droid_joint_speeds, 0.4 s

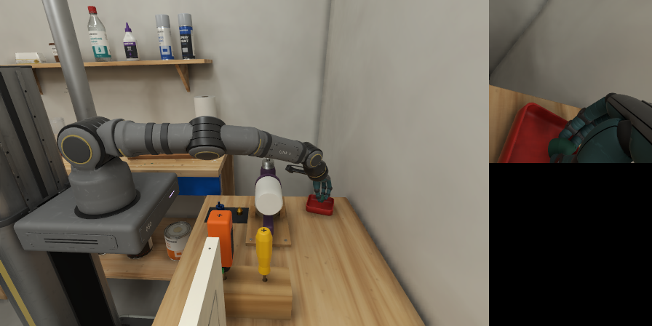R joints -1 85 50 41 -45 32 -22, 656 249 44, 6 -5 -100, 67 74 0, 15, tips 12 26 104, 17 54 106, 3 52 104. Torso joints 565. Base. Camera 452 -501 486, -8 92 -38, 100 7 -2

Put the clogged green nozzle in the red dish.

[-0.05, 0.12, 0.01, -0.14, 0.02, -0.01, -0.08, 1.00, 0.000, 0.000, 0.000, 0.000, 0.000, 0.000, 0.000, 0.000, 0.000, 0.000, 0.000, 0.000, 0.000]
